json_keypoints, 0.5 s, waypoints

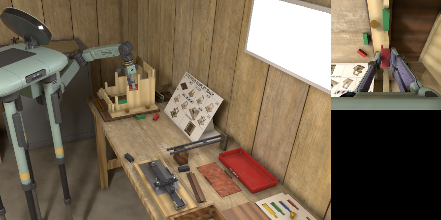R 627 -304 193, 13 -10 -99, 63 77 0, 21. Base. Camera -982 -1281 1051, 80 37 -48, 44 -90 4
{"arm": {"points": [611.7, -291.4, 310.9, 613.8, -319.7, 192.5, 639.9, -287.8, 192.5]}, "base": [0.0, 0.0, 0.000]}

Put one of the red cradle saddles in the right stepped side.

{"arm": {"points": [612.6, -291.0, 290.6, 617.0, -316.0, 172.2, 637.6, -290.9, 172.1]}, "base": [0.0, -0.1, 0.000]}
